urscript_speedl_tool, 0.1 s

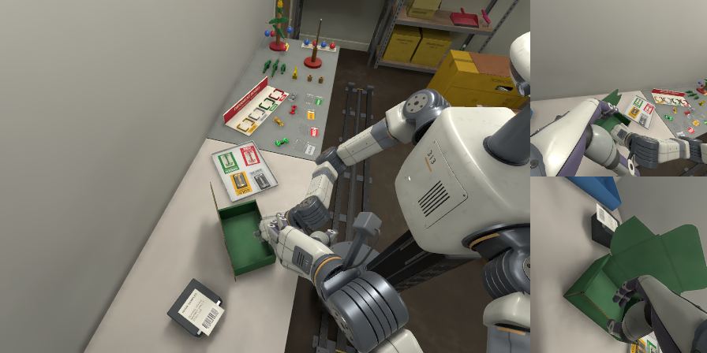R 29 795 335, -11 94 32, -95 0 -32, 30, tips 15 24 124, 24 70 125, 6 69 125, -10 40 66, -22 39 59. L 93 479 218, 29 69 66, 94 -10 -32, 96, tips 15 12 123, 21 -106 124, 4 -106 125, -13 -107 122, -28 -104 102. Base. Camera 909, 2 81 59, 100 -2 0

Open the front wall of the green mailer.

speedl(in_tool([0.043, -0.003, 0.094, 0.00, 0.00, 0.00]), a=5) # right
rq_move(175) # right
set_thumb([0.000, 0.000, 0.000]) # right
set_index([0.000, 0.000, 0.000]) # right
set_middle([0.000, 0.000, 0.000]) # right
set_ring([0.000, 0.000, 0.000]) # right
set_little([0.000, 0.000, 0.000]) # right
speedl(in_tool([0.000, 0.000, 0.000, 0.00, 0.00, 0.00]), a=5) # left
rq_move(0) # left
set_thumb([0.000, 0.000, 0.000]) # left
set_index([0.000, 0.000, 0.000]) # left
set_middle([0.000, 0.000, 0.000]) # left
set_ring([0.000, 0.000, 0.000]) # left
set_little([0.000, 0.000, 0.000]) # left
set_base([0.000, 0.000, 0.00])
